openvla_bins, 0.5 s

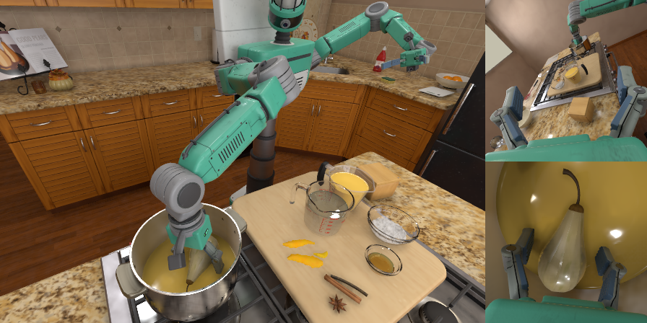R -97 229 553, 9 84 53, -95 -8 30, 83. L 577 -353 883, -71 43 -55, -66 -13 74, 116. Base. Camera 583, 4 -82 -56

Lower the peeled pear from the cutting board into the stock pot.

131 72 90 128 128 128 182 128 128 128 128 128 128 255 128 128 128
